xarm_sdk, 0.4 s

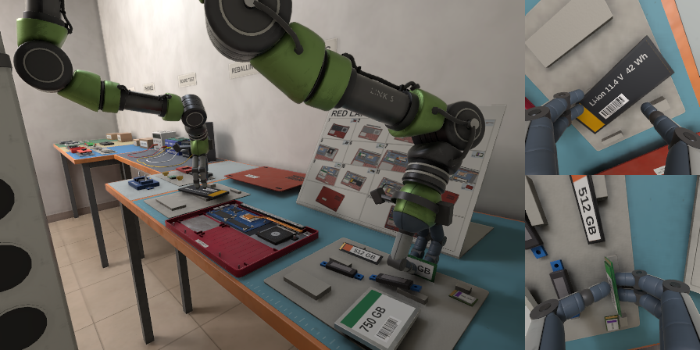R 388 -429 808, 9 1 -100, 99 -9 8, 4, tips 0 -11 128, 12 9 130, -12 11 130. L 372 238 853, -1 -2 -100, 62 79 -2, 79, tips 0 49 146, 12 -47 147, -12 -48 147. Base. Camera -71 -600 1089, 62 75 -24, 76 -65 -5
right.set_servo_cartesian([388.1, -429.3, 808.5, 175.2, -1.2, 85.1])
right.set_gripper_position(27)
right.move_thumb(0.0, -11.0, 128.4)
right.move_index(11.5, 9.4, 129.6)
right.move_middle(-11.5, 10.8, 130.3)
left.set_servo_cartesian([372.1, 238.4, 853.3, -178.9, 0.0, 141.9])
left.set_gripper_position(536)
left.move_thumb(0.0, 49.0, 145.6)
left.move_index(11.5, -47.3, 146.7)
left.move_middle(-11.5, -47.8, 146.8)
base.move(0.0, 0.0, 0.0)

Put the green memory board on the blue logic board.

right.set_servo_cartesian([385.7, -429.0, 809.9, 179.8, 0.0, 87.2])
right.set_gripper_position(12)
right.move_thumb(0.0, -10.5, 128.4)
right.move_index(11.5, 8.8, 129.6)
right.move_middle(-11.5, 8.9, 129.4)
left.set_servo_cartesian([371.8, 238.7, 853.3, -178.9, 0.0, 141.9])
left.set_gripper_position(537)
left.move_thumb(0.0, 48.8, 145.9)
left.move_index(11.5, -47.7, 146.7)
left.move_middle(-11.5, -48.2, 146.8)
